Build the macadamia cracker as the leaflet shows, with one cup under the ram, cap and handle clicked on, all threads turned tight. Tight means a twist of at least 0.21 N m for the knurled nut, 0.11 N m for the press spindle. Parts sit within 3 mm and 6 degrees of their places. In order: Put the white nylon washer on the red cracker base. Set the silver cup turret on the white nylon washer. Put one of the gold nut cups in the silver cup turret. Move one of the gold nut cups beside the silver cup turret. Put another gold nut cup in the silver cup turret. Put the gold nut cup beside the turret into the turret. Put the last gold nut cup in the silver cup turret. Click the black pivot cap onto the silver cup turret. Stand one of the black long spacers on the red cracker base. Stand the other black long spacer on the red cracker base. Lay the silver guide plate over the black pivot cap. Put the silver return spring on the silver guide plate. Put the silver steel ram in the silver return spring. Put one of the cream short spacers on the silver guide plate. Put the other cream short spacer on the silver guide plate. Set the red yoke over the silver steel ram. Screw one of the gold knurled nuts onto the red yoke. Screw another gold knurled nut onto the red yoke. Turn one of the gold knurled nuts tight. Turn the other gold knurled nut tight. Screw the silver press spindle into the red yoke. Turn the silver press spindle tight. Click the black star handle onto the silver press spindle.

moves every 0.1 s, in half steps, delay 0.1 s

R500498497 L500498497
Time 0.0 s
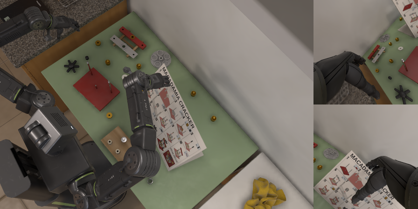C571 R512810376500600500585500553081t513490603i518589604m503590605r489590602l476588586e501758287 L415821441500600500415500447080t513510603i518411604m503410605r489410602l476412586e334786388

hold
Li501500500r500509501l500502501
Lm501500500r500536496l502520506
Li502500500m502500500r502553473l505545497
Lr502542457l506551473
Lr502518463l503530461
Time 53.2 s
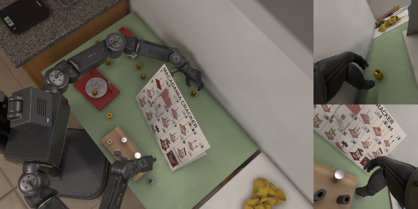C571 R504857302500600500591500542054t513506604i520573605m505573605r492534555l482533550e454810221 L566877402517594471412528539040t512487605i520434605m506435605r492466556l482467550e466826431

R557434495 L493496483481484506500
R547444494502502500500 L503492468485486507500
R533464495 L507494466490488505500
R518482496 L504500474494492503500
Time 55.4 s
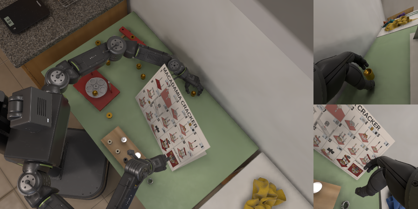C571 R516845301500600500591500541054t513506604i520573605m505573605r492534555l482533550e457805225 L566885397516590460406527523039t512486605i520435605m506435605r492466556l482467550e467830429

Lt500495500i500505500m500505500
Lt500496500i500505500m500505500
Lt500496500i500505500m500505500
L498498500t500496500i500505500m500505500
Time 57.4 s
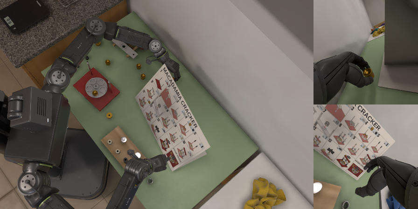C571 R516845301500600500591500541054t513506604i520573605m505573605r492534555l482533550e457805225 L535877413510591459415529543020t513478604i520445605m505446605r492465548l482466543e443824449

L354484520500512502500
L354488518498510504500
L354492518498508504500
L352496516498508504500e389450513
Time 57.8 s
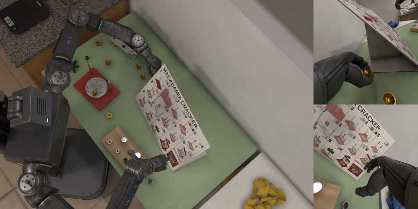C571 R516845301500600500591500541054t513506604i520573605m505573605r492534555l482533550e457805225 L511875417508591459417529548020t513478604i520445605m505446605r492465548l482466543e424816456

L352500514e385460504
L354504512498506504500e386474496
L359508510e378490490
L371514509498506506500e393506485
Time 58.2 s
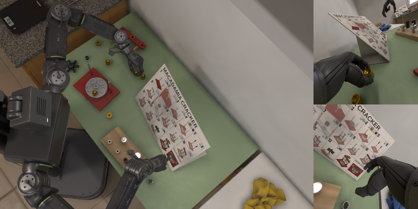C571 R516845301500600500591500541054t513506604i520573605m505573605r492534555l482533550e457805225 L488875420505591458418528550020t513478604i520445605m505446605r492465548l482466543e405809457

L393520507498506504500e409514484
L423528504498508504500e441522489
L456530500e472522494
L480524500500506502500e492522499
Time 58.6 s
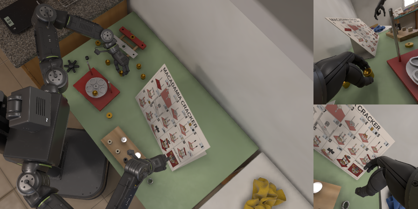C571 R516845301500600500591500541054t513506604i520573605m505573605r492534555l482533550e457805225 L472878421503590457419527552019t513478604i520445605m505446605r492465548l482466543e389810454

L492514499e500512500
hold
R496498498
hold
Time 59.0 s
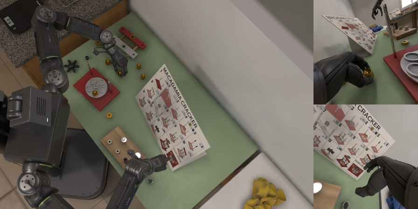C571 R516845301500600500591500541054t513506604i520573605m505573605r492534555l482533550e457805225 L470881421501590457420527554019t513478604i520445605m505446605r492465548l482466543e388813454

hold
hold
hold
L500500500
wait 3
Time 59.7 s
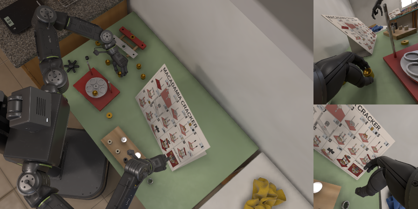C571 R516845301500600500591500541054t513506604i520573605m505573605r492534555l482533550e457805225 L470881421501590457420527554019t513478604i520445605m505446605r492465548l482466543e388813454

hold
L496506498501498494500
L494516498501498490500
L494520498e486526495
L496518500501498494500
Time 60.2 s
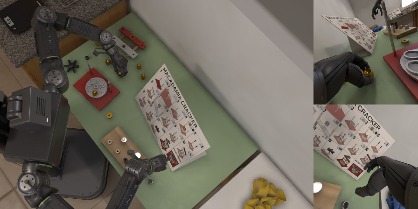C571 R516845301500600500591500541054t513506604i520573605m505573605r492534555l482533550e457805225 L470883421504590457421529553019t513478604i520445605m505446605r492465548l482466543e388814454

hold
hold
hold
hold
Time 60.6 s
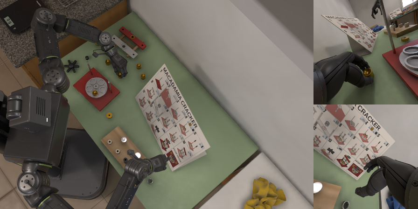C571 R516845301500600500591500541054t513506604i520573605m505573605r492534555l482533550e457805225 L470885421506590457421530553019t513478604i520445605m505446605r492465548l482466543e386817454

L498500498
hold
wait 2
L498500498t500492498i499504499m500503499
Lt499500500i500501500m500501500
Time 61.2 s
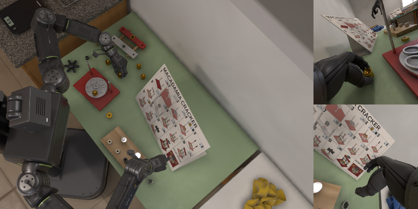C571 R516845301500600500591500541054t513506604i520573605m505573605r492534555l482533550e457805225 L470885421506590457421530553019t513478604i520445605m505446605r492465548l482466543e387817454

Lt500501500i500499500m500499500
Lt500502500i500498500m500498500
Lt500502500i500498500m500498500
Lt500503500i500498500m500498500
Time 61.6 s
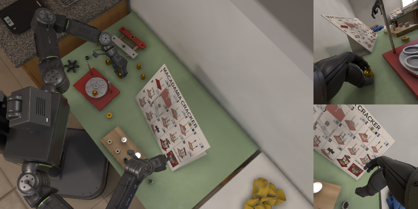C571 R516845301500600500591500541054t513506604i520573605m505573605r492534555l482533550e457805225 L470885421506590458421530553023t513479604i520443605m505444606r492465548l482466543e387817454

Lt500510500i500491500m500491500r500501502l500500502
Lt499515500i500490500m500489500r500501505l500501502
Lt499516500l500501505
Lt498515500
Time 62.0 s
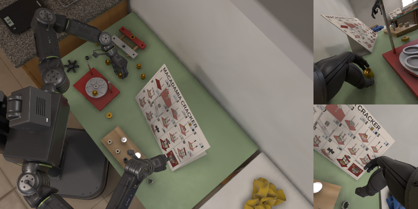C571 R516845301500600500591500541054t513506604i520573605m505573605r492534555l482533550e457805225 L470885421506590458421530553035t514483604i521435606m505436606r492466550l482466544e387817454

Lt498514500i499499500r500500502
hold
Lt498513500r500500502l500500501
Lt497512500l500500501
Lt497512500r500500502l501501502
hold
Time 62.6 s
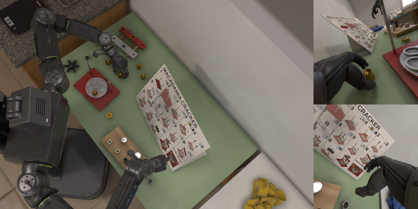C571 R516845301500600500591500541054t513506604i520573605m505573605r492534555l482533550e457805225 L470884421506590458421530553044t514489604i520432606m505432606r492466555l482467549e387816454

Lt496513499l500500501
hold
Lt496516499i500497500m500497500
L496504502t496518499i500495500m500495500
Lt496518498
L496502504t495518498
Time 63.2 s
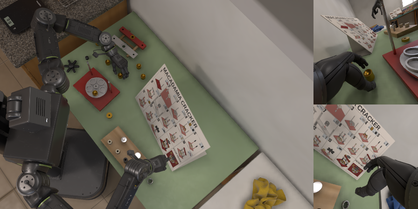C571 R516845300500600500591500541054t513506604i520573605m505573605r492534555l482533550e457805225 L470884421506590458421530553049t514491605i520429606m505429606r492466556l482467550e387816454

L496498506t495517497
L495482512
L493466517t495512497
L486456523504500498500t498502499
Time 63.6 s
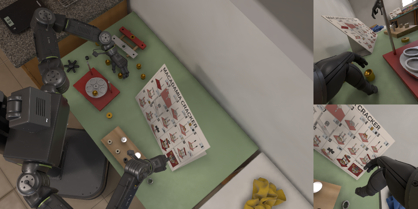C571 R516845301500600500591500541054t513506604i520573605m505573605r492534555l482533550e457805225 L470883421505591458421529553064t511504604i520427606m505427606r492466556l482467550e386816454

L474456528512500501500t502489502
L455468538526500502500t503486502
L438480549538500505500
L429488554544500506500
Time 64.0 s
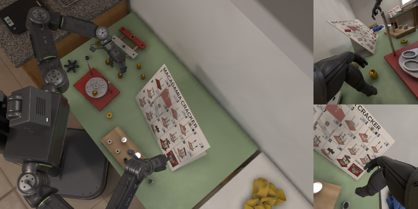C571 R516845301500600500591500541054t513506604i520573605m505573605r492534555l482533550e457805225 L467877426505593463420526555060t511500604i520427606m505427606r492466556l482467550e381812452

L429488552545502508500t501498500
L440488545542500508500
L453490536538500505500
L468498523528500504500
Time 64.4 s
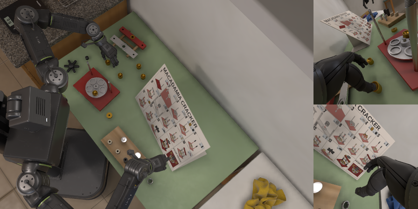C571 R516845301500600500591500541054t513506604i520573605m505573605r492534555l482533550e457805225 L456875436502599487420510559055t512494604i520427606m505427606r492466556l482467550e372803447

L481504512518502504500
L490506505
L496504502504500500500
hold
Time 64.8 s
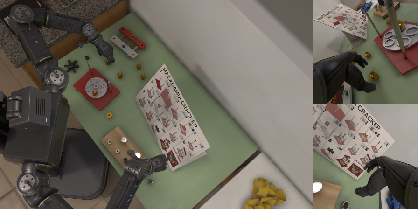C571 R516845301500600500591500541054t513506604i520573605m505573605r492534555l482533550e457805225 L452876439500600499420500560054t512494604i520427606m505427606r492466556l482467550e370799445

hold
hold
L502508498t500497500i500502500m500503500
L506520497t500494500i500504500m500505500
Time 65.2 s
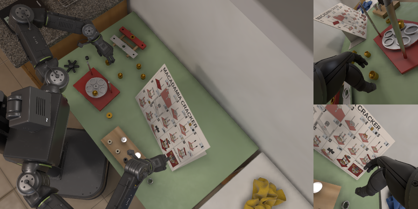C571 R516845301500600500591500541054t513506604i520573605m505573605r492534555l482533550e457805225 L452876440500600500420500560054t512494604i520427606m505427606r492466556l482467550e370798445

L508530497i500504500m500505500
L508534497t500495500i500504500m500505500
L504530498t500496500i500504500m500506500
L502524498t500496500i500505500m500506500
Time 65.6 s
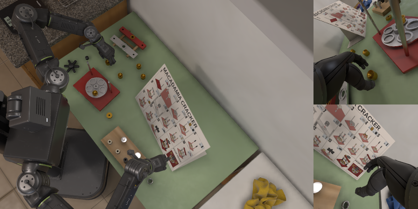C571 R516845301500600500591500541054t513506604i520573605m505573605r492534555l482533550e457805225 L453881439500600500420500560042t513488604i520432606m505433606r492466556l482467550e372800446

L500516498t500496500i500505500m500506500
L500510498t500496500i500506500m500506500
L498506498t500496500i500506500m500506500
L498502498t500496500i500506500m500506500
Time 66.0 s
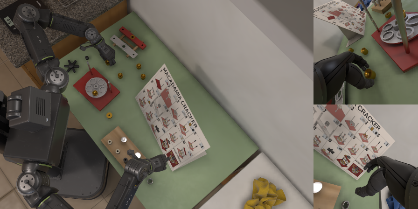C571 R516845301500600500591500541054t513506604i520573605m505573605r492534555l482533550e457805225 L454884439500600500420500560030t513483604i520439606m505441606r492466556l482467550e374801448

Lt500496500i500506500m500506500
Lt500496500i500506499m500506499
Lt500496500i500506500m500501499
Lt500499500i500501500m500502499
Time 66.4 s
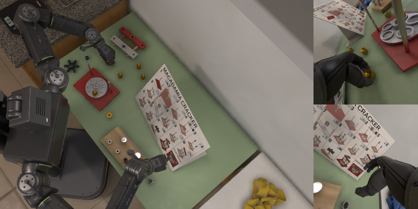C571 R516845301500600500591500541054t513506604i520573605m505573605r492534555l482533550e457805225 L454884439500600500420500560021t513480605i520446605m505447606r492466556l482467550e374801448

Lt500493498i500503499m500504498r500500499l500500499
Lt501488497i499505498m500507498r500500497l501500498
L502488496
L507468491i499505498r500500498l501500498
L528450474m499506498r500500498l500500498
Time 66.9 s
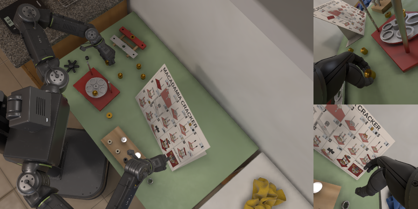C571 R516845301500600500591500541054t513506604i520573605m505573605r492534555l482533550e457805225 L454884439500600500420500560019t513479604i520446605m506448605r492466553l482467549e374801448

L557440449r499500498l500500498
L582440427500504500500t501487497i499506499r499500498l500500498
L598440414500508500500t501486497m500506498r500500498l500500498
L604442408500514500500t501485496i499507498m500507497r500500498
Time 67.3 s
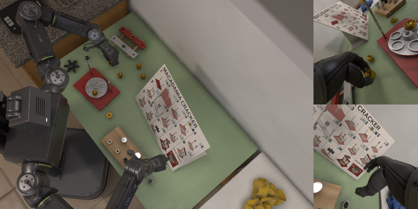C571 R516845301500600500591500541054t513506604i520573605m505573605r492534555l482533550e457805225 L461875433500600500420500560018t513479604i520447605m505449605r491466551l482467546e379797449

L602440406500518498500r500499498l500499498
L599438402498518498500r500499498
L593436399498514498500
L585436393498506498500
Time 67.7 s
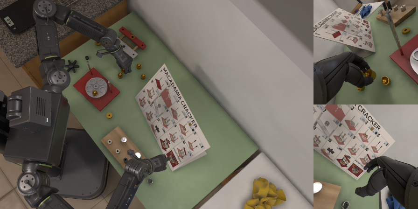C571 R516845301500600500591500541054t513506604i520573605m505573605r492534555l482533550e457805225 L478866418499600501426499567018t513478604i520447605m505449606r492465549l482466544e395798454

L576436386500496498500
L568434381500488498500r500499499l500499499
L562434381500482498500
L555440390498480498500
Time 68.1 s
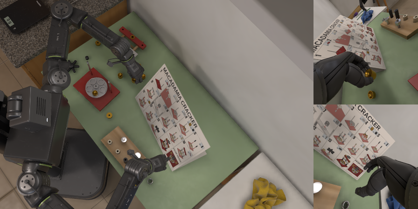C571 R516845301500600500591500541054t513506604i520573605m505573605r492534555l482533550e457805225 L492856401499600501426499568018t513478604i520447605m505449606r492465548l482466543e413806457

L546450402498482498500
L534468425498486498500
L520492452
L508506475500494498500
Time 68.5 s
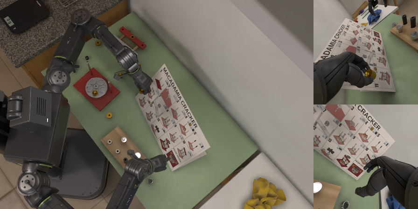C571 R516845301500600500591500541054t513506604i520573605m505573605r492534555l482533550e457805225 L500848384499600500420499560017t513478604i520447605m505449605r492464547l482465543e433817453

L501510490
hold
hold
hold
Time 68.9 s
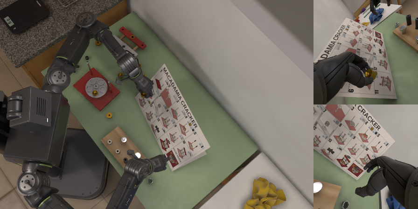C571 R516845301500600500591500541054t513506604i520573605m505573605r492534555l482533550e457805225 L502849381500600500418500558018t513478604i520447605m505449606r492464547l482465543e436819452

hold
B499500506
B498500515
B496499527
L496498502 B494499538
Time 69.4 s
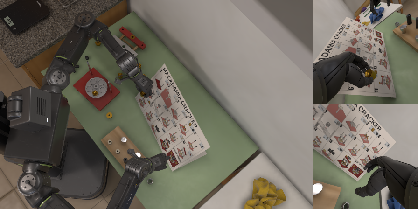C571 R517845303500600500590500543054t513506604i520573605m505573605r492534555l482533550e458805226 L501849383500600500417500556018t513478604i520447605m505449606r492464547l482465543e434819453

B493499549
B491499558
B490498566
B489498573
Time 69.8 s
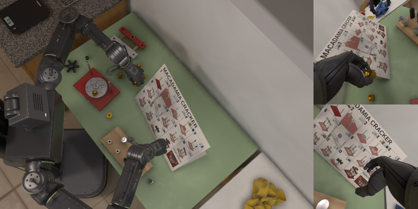C571 R516845320500600500584500555054t513506604i520573605m505573605r492534555l482533550e468805236 L490849398500600500411500545018t513478604i520447605m505449606r492464547l482465543e414819458

B489497578
B488497581
B488498583
B488498584
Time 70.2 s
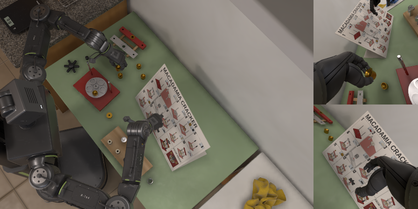C571 R510845348500600500570500571054t513506604i520573605m505573605r492534555l482533550e482805255 L468849418500600500403500525018t513478604i520447605m505449606r492464547l482465543e381819460

B488498582
B488497579
B489498574
B490498567
